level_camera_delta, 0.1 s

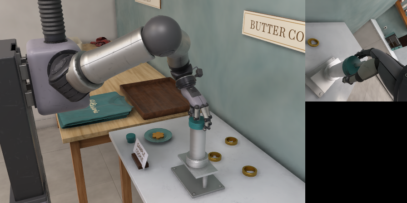R 130 466 887, 0 100 0, 49 0 -87, 68, tips 13 -1 105, 20 80 105, 6 80 105, -9 33 55. Base. Camera 1488, -1 40 91, 100 3 0

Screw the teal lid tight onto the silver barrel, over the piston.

R499500499500436500501t500500500i500500500m500500500r500500500 B500500500
